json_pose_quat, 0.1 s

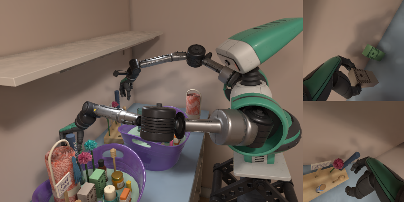R 678 -235 224, 0 0 -100, 76 -65 0, 48, tips 15 15 125, 24 78 126, 6 78 126, -10 40 66, -22 39 60. L 713 246 157, 10 33 -94, -96 27 0, 45, tips 15 -15 124, 24 -75 125, 6 -76 126, -10 -41 56, -22 -42 51. Base. Camera 135 889 684, 30 -88 -37, -95 -32 -2
{"right": {"position": [0.678, -0.235, 0.224], "rotation": [0.002, 0.907, 0.421, 0.000], "gripper": 0.048, "thumb": [0.015, 0.015, 0.125], "index": [0.024, 0.078, 0.126], "middle": [0.006, 0.078, 0.126], "ring": [-0.010, 0.040, 0.066], "little": [-0.022, 0.039, 0.060]}, "left": {"position": [0.713, 0.246, 0.157], "rotation": [0.142, -0.593, 0.785, 0.106], "gripper": 0.045, "thumb": [0.015, -0.015, 0.124], "index": [0.024, -0.075, 0.125], "middle": [0.006, -0.076, 0.126], "ring": [-0.010, -0.041, 0.056], "little": [-0.022, -0.042, 0.051]}, "base": [0.000, 0.000, 0.000]}

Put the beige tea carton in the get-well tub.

{"right": {"position": [0.677, -0.235, 0.224], "index": [0.024, 0.077, 0.126], "little": [-0.021, 0.039, 0.060]}, "left": {"position": [0.679, 0.223, 0.196], "rotation": [0.145, -0.537, 0.825, 0.097], "gripper": 0.030, "thumb": [0.015, -0.026, 0.123], "index": [0.023, -0.069, 0.124], "middle": [0.006, -0.070, 0.124], "ring": [-0.011, -0.042, 0.056], "little": [-0.021, -0.042, 0.051]}}
